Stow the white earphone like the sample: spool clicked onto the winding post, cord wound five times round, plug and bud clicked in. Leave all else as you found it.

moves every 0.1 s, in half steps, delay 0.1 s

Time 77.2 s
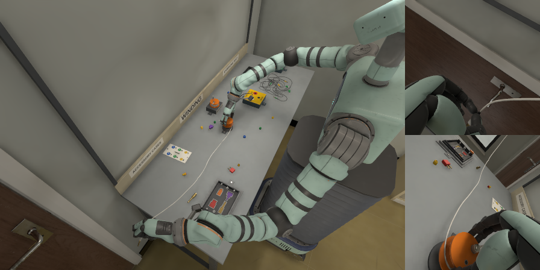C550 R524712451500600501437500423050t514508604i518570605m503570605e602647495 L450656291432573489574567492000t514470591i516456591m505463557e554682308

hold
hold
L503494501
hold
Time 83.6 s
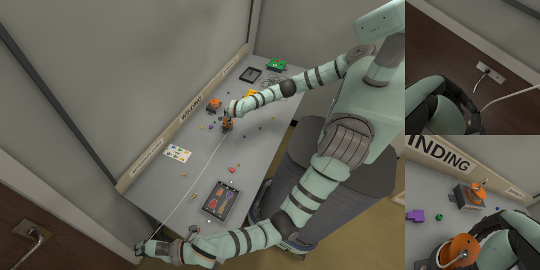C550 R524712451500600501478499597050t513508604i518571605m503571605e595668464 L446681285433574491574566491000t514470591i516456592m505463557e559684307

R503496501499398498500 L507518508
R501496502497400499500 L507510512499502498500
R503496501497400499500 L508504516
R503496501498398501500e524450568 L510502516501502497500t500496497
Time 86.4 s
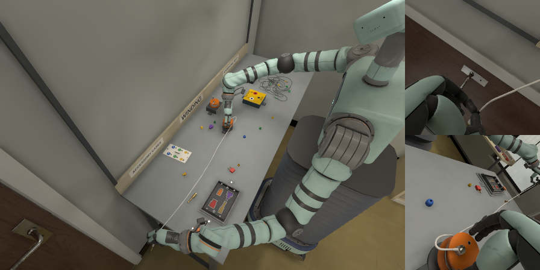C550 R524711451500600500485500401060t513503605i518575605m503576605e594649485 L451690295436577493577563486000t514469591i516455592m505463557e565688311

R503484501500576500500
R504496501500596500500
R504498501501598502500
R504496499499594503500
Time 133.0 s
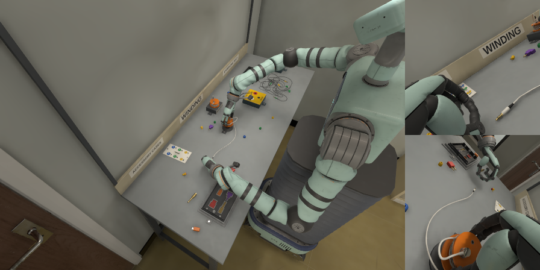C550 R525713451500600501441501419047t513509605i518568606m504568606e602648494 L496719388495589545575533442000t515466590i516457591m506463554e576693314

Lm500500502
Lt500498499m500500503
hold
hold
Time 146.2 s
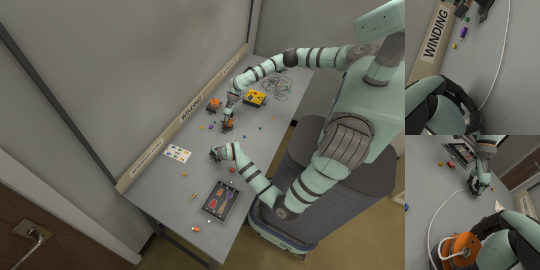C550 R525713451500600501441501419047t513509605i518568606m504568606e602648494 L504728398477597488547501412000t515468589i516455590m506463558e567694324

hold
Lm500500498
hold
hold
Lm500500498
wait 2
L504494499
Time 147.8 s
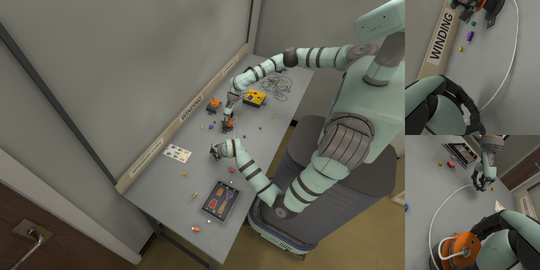C550 R524713451500600501441501419047t513509605i518568606m504568606e602648494 L504722398477597488547500412000t515468590i516456591m506463555e567694325

hold
R501494497498500501500 Lt500498500
R499494496496504501500
R499494496498524501500
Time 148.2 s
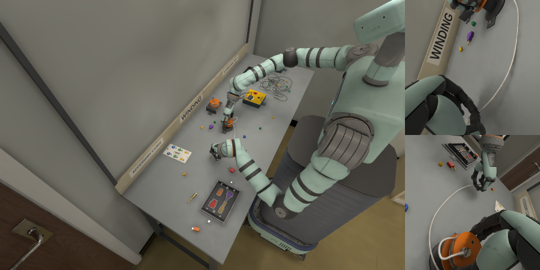C550 R524713451500600501441501419047t513509605i518568606m504568606e602648494 L504722398477597488547500412000t515468590i516456591m506463556e567694325

R501494497500548500500
R502496499500568500500
R503498497500580500500e515510507
R502498495500590500500
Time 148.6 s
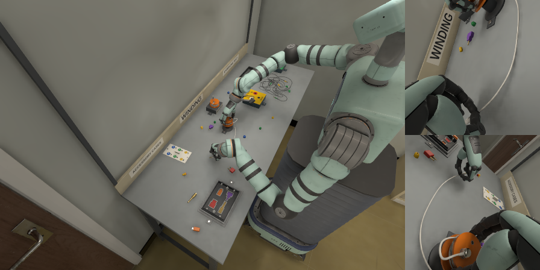C550 R524712451501600501418501442047t513508605i518567606m504568606e603644497 L504722398477596488547500412000t515467590i516456592m506463556e567694325

R499496498501596502500
R500496500501598504500 L503492497506498498500
R500496500501598502500 L505482490513494495500
R500496500501598502500 L505474485519488495500
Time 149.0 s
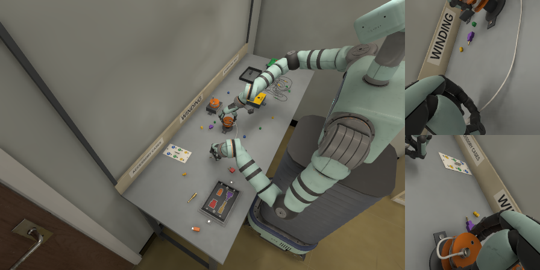C550 R524712451501600500400501508047t513508605i518568606m503568606e605653494 L504721398477597489547501412000t515467590i516456592m506463556e567694325

R500496500503598501500 L507470483525484493500
R502498499502598499500 L508468480529484492500
R503498501502598499500e461526416 L510466480529484492500
R503498501502598499500 L510468481527484492500
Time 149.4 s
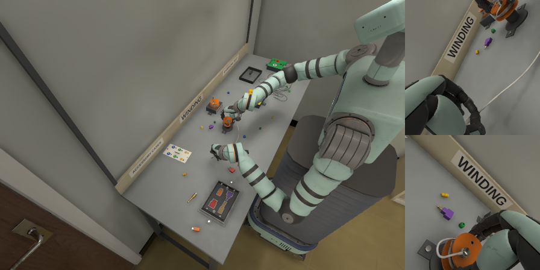C550 R524712451499600499431500573047t513508605i518568606m503568606e600664480 L505716394483598505557514419000t515467590i516456592m506463556e572694320

R503498501502596499500e464512405 L508468482527484492500i501503498
R506498500501584497500 L508468482529484492500
R504498501501566497500e480506414 L508468482530484494500
R506500500502540499500 L500470477526484495500
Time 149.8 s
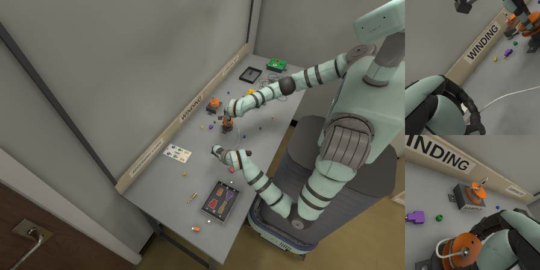C550 R523712451499600500494500600047t513509605i518568606m503568606e592666461 L507709391488596524567526431000t515468590i516456592m506463556e579695317

L489472470524484496500
R504498501500502500500 L473482467515488499500
L460492466505490502500
L454498466499492504500e481494494
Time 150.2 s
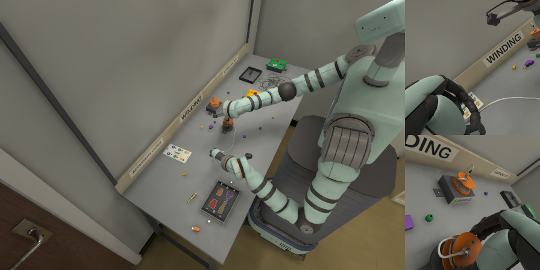C550 R524712451499600500512500599046t513509605i518568606m503568606e591667454 L504704385487591538575534444000t515468590i517456591m506463556e583694313

Re502502493 L452500466498494505500i500503498e479494495
L460500472498496505500
L471498479498496505500t501497499i500504498
L485496488t500499499i500503498m500500499
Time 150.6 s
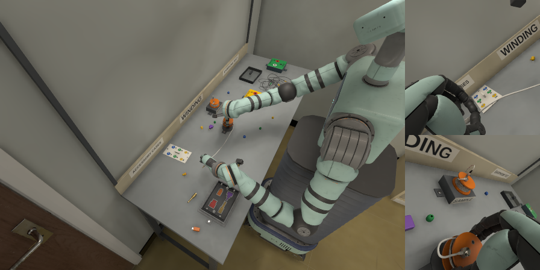C550 R524712451500600500512500599046t513509605i518568606m503568606e592667453 L494704378483591537577536447000t515468590i516456591m506463556e578692311

L497496497m499500500
hold
Lm500500501
hold
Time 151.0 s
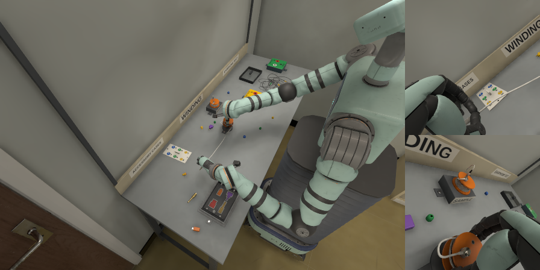C550 R524712451500600500512500599047t513509605i518568606m503568606e592668453 L491704376481591536577537447000t515468590i516456591m505463556e577692311

hold
hold
L505496502
hold
hold
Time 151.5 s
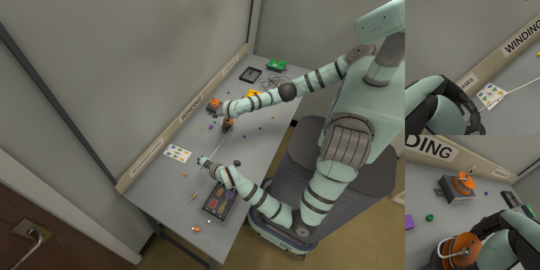C550 R524712451500600500512500599047t513509605i518568606m503568606e592668453 L491704376481591536577537447000t515468590i516456591m506463557e577692311

hold
L502508499
R504494501t500501500i500499500 L501518497
Rt500504500i500497500m500498500 L501520497498498501500
L504520499
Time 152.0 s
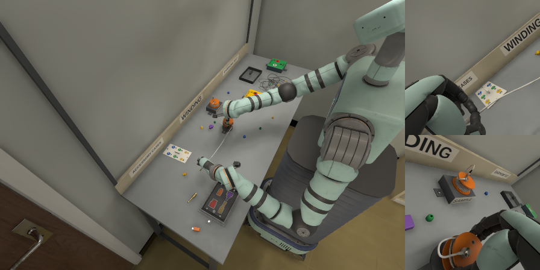C550 R524712451500600500512500599047t513509605i518568606m503568606e592668453 L491707376481591536577537447000t515468590i516456591m506463557e578692311

L504520499
Rm500498499 L501518497
L501520496
R502496499500496500500t500505500 L501518497
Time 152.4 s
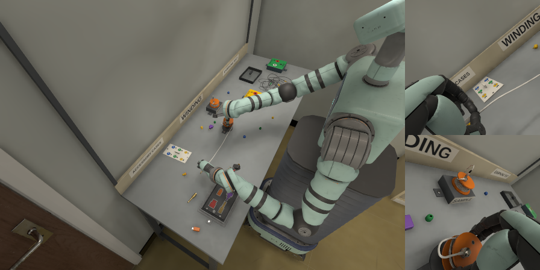C550 R524712451500600500512500599046t513509605i518567606m504567606e592668453 L491712375481591536577537448000t515468590i516456591m506463557e579693311

R500496500500474500500e505498537 L505512502502502499500
R503496501500446500500 L508502510501504497500
R505498502500420500500e525494593 L508500516503506497500
R505498502500402500500 L511500517504506494500
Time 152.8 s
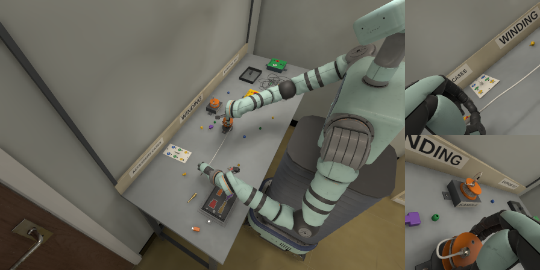C550 R524712451500600500492500600046t513509605i518567606m504567605e593668460 L492715376482591537577536447000t515468590i516456591m506463557e580693311

R504498501499392498500 L511500517504506494500
R503496501499390498500 L511500517502506495500
R503496501498392501500 L509500518502506495500
R501496502498392501500 L509500520504504494500e496504512
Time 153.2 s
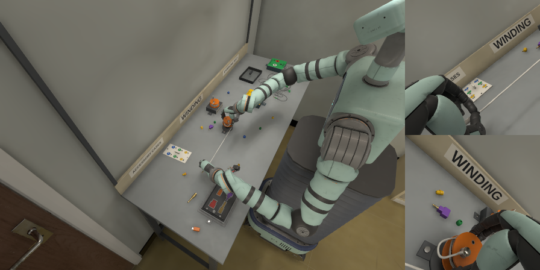C550 R524712451500600501424500565046t513509605i518567606m504567605e601663482 L494716380487591540576535445000t515468590i516456591m506463557e578692311

R501496502498390501500 L511500517505504496500
R503494501498392501500 L511502517505504496500
R503494501498398501500 L510502516503504497500
R501494502498404501500 L510500516503502497500
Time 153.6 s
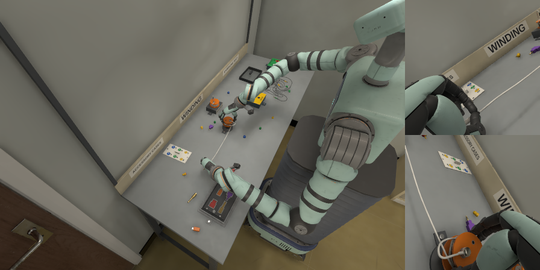C550 R525712450501600501401501490046t513509605i518567606m503567605e606652496 L496717384492590543575534443000t515468590i516456591m506463557e577693313

R497494503498406501500 L510500516503502497500
R497494503500408500500 L510500516503502497500
R497492499498404501500 L508498516505504496500
R499492498496398501500 L508498516505504496500
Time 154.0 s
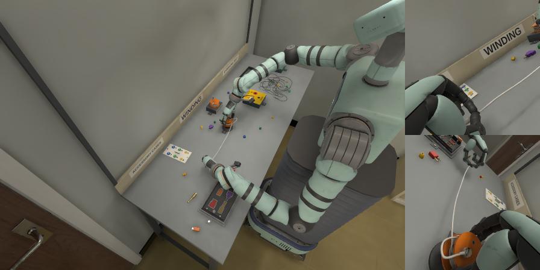C550 R524713451501600502431502427045t513509605i518567606m504567605e602646496 L497718387495589545575533443000t515468590i516456591m506463557e577693314

R501494496496402501500 L509500514502502495500
R501496496498416501500 L509502512503502497500
R503496497500442500500 L507500508
R503494497500472500500
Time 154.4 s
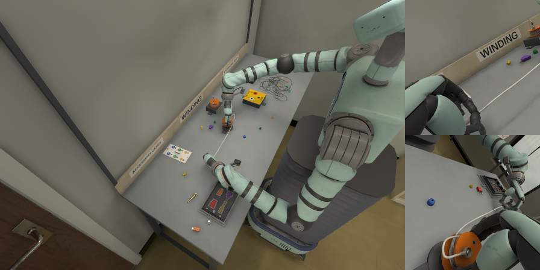C550 R524712451500600500495500400045t513509605i518567606m503567605e592650482 L499718391499588547575532442000t515468590i516456591m506463557e576694315

hold
L503496501499500498500
hold
hold
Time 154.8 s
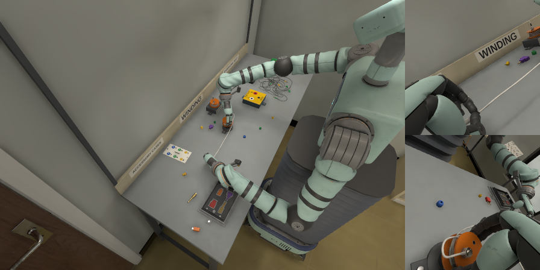C550 R524712451500600500507500400045t513509605i518567606m503567605e589649478 L499718391500588548575532442000t515468590i516456591m506463557e576694315

hold
hold
L502496499
hold
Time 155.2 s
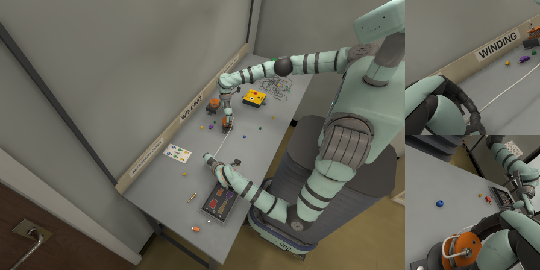C550 R524712451500600500507500400045t513509605i518567606m503567605e589649478 L499718391500588548575532442000t515468590i516456591m506463557e576694315

hold
hold
Rt500503500i499500500m500500501
Rt500499500i500504500m500504500
Rt500495500i500508500m500508500
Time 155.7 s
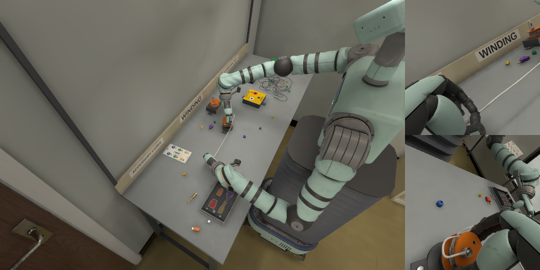C550 R524712451500600500507500400045t513509605i518567606m503567605e589649478 L499718391500588548575532442000t515468590i516456591m506463557e576694315

Rt500494500i500508500m500508500
hold
Rm500502500
hold
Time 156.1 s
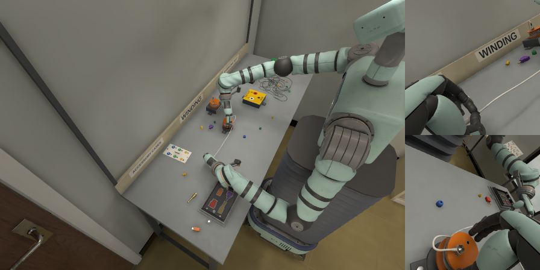C550 R524712451500600500507500400059t513504605i518575606m503575606e589649478 L499718391500588548575532442000t515468590i516456591m506463557e576694315

hold
R504482501
R504462501
R503464501500528500500
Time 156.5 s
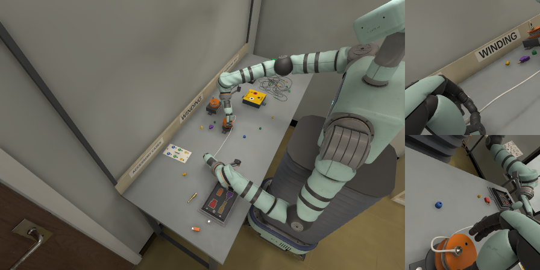C550 R524710451500600500507500400060t513503605i518576606m503575605e589648478 L499718391500588548575532442000t515468590i516456591m506463557e576694315

R502484499500570500500e546496569
R504496501500592500500
R505496502498598501500 L503496501
R504498501498596501500
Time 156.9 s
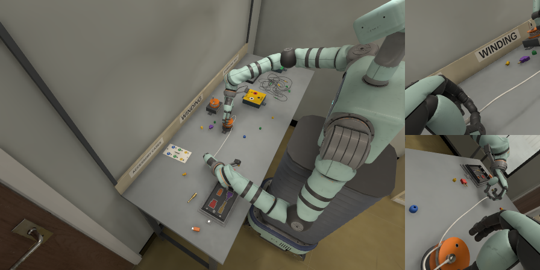C550 R524707451500600501456501410060t513503605i518576606m503575605e598646491 L499718391500588548575532442000t515468590i516456591m506463557e576694315

R502498499499592503500
R503498497498588501500e515488518
R505496496498590501500e516526503
R502496499498594501500
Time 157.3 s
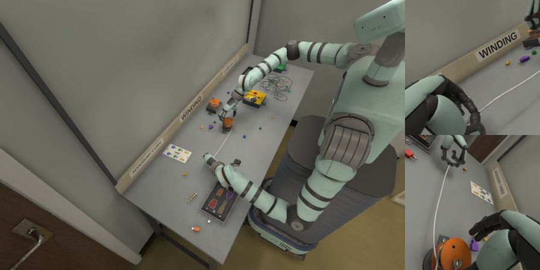C550 R524707451501600500409501458060t513503605i518576606m503575605e604641499 L499718391500588548575532442000t515468590i516456591m506463557e576694315

R498494501501598502500
R499496503501600502500
R500496500501600502500
R500498500502600499500
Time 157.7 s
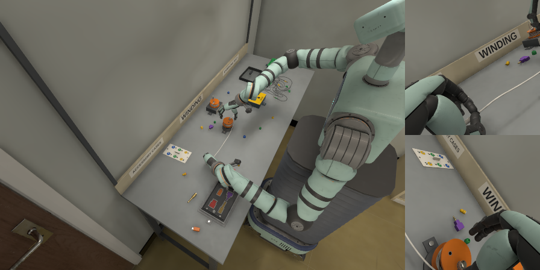C550 R524706451500600499405500530060t513503605i518576606m503575605e603650494 L499718391500588548575532442000t515468590i516456591m506463557e576693315

R501498502502600499500e460532429
R503498501502598499500
R504498501502598499500
R504498499501590497500e464514417
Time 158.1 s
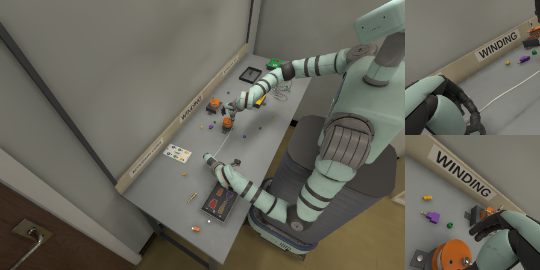C550 R524706451499600499450501587060t513503605i518576606m503575605e595657480 L499718391500588548575532442000t515468590i516456591m506463557e576694316

R504498499501572497500e475516424
R499494498503558501500e499554396
R502496499502554499500e512566373
R511504502501538497500
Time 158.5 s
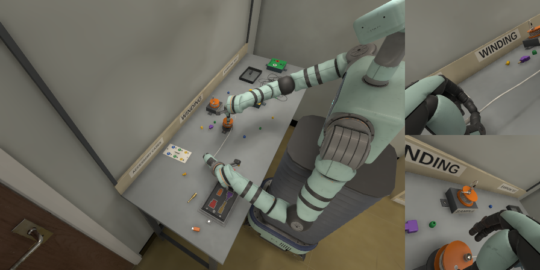C550 R523705451498600499501501600060t513503605i518576606m503575605e591664462 L499718391500588548575532442000t515468590i516456591m506463557e576693315

hold
R506500500502502499500
hold
hold
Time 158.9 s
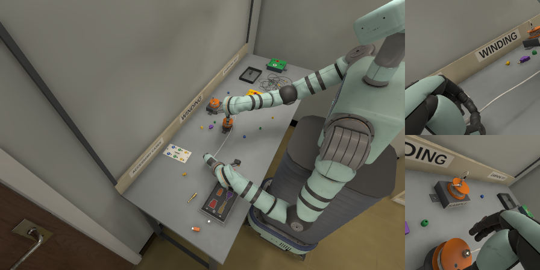C550 R524706451500600500512500599060t513503605i518576606m503575605e592669450 L499718391500588548575532442000t515468590i516456591m506463557e576694315

hold
R502518499t500501500i500499500m500498500 L502494499501500502500
R502536499m500499500e495488517
R503526503t500503500m500499500e495490515 L502494499
